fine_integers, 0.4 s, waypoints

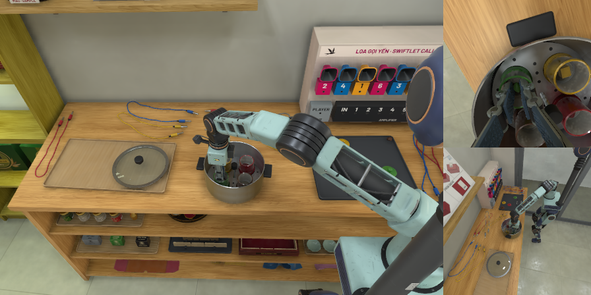R 408 497 68, 1 0 -100, 99 -14 1, 13. Base. Camera -319 443 1006, 68 4 -73, 3 -100 -3
40824,49717,6829,23630,20518,121,1286,0,0,0

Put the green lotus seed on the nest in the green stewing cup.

40824,49717,6629,23589,20571,130,1182,0,5,0
